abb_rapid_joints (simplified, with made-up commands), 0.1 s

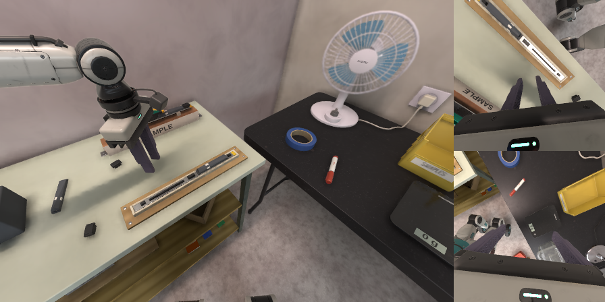R joints 140 -11 100 89 41 93 105, 342 -487 300, 0 0 -100, 0 -100 0, 128. L joints 114 39 -113 101 106 -79 -39, 465 186 78, 1 -1 -100, -100 9 -1, 36. Torso joints 248. Base. Camera 150 -4 438, 69 -4 -72, -5 -100 0
T_ROB_R: MoveAbsJ [140.1,-10.8,99.7,88.5,41.1,93.1,105.3], v10, fine, tool0;
T_ROB_R: g_MoveTo 128.0;
T_ROB_L: MoveAbsJ [113.5,39.5,-113.1,100.9,106.4,-78.8,-38.9], v10, fine, tool0;
T_ROB_L: g_MoveTo 36.2;
Set_torso [248.5];
Set_base [0.0,0.0,0.0];

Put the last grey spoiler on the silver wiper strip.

T_ROB_R: MoveAbsJ [140.2,-10.9,99.6,88.6,41.1,93.1,105.3], v10, fine, tool0;
T_ROB_L: MoveAbsJ [114.4,49.3,-113.8,103.8,104.3,-81.9,-58.9], v400, fine, tool0;
Set_base [-0.1,0.0,0.0];
